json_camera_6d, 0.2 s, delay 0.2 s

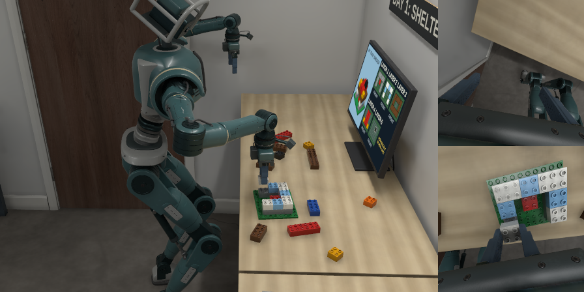R 149 104 1612, 2 88 47, 5 47 -88, 31. L 63 -368 2235, 2 88 48, 13 47 -87, 110. Base. Camera 934, -1 -88 -47
{"right": {"position": [0.149, 0.104, 1.612], "rotation": [0.999, -0.037, 0.033, 0.047, 0.468, -0.882], "gripper": 0.031}, "left": {"position": [0.063, -0.368, 2.235], "rotation": [0.992, -0.075, 0.104, 0.127, 0.470, -0.874], "gripper": 0.110}, "base": [0.000, 0.000, 0.000]}

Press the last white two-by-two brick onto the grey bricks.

{"right": {"position": [0.153, 0.125, 1.622], "rotation": [0.998, -0.041, 0.041, 0.055, 0.468, -0.882], "gripper": 0.000}, "left": {"position": [0.063, -0.368, 2.235], "rotation": [0.992, -0.075, 0.104, 0.127, 0.470, -0.874], "gripper": 0.110}, "base": [0.000, 0.000, 0.000]}
